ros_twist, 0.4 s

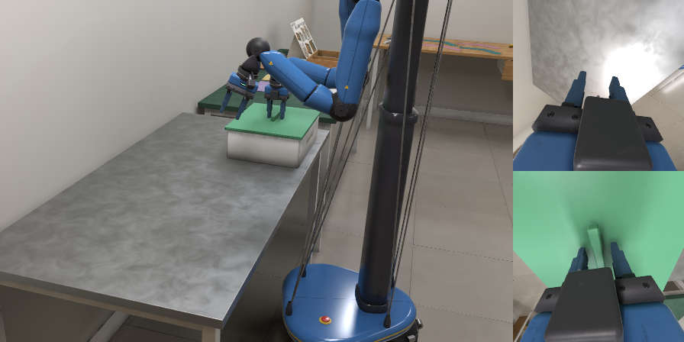R 302 -311 948, 0 0 -100, 96 -28 0, 45. L 467 150 1091, 37 0 -93, -93 -1 -37, 45. Base. Camera 380 1902 1612, 0 -92 -38, -100 -1 4

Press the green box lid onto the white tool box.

right_twist: {linear: {x: 0.000, y: 0.000, z: 0.061}, angular: {x: 0.01, y: -0.01, z: 0.00}}
right_gripper: {position: 0.051}
left_twist: {linear: {x: 0.000, y: 0.000, z: 0.000}, angular: {x: 0.00, y: 0.00, z: 0.00}}
left_gripper: {position: 0.045}
cmd_vel: {linear: {x: 0.000, y: 0.000}, angular: {z: 0.000}}
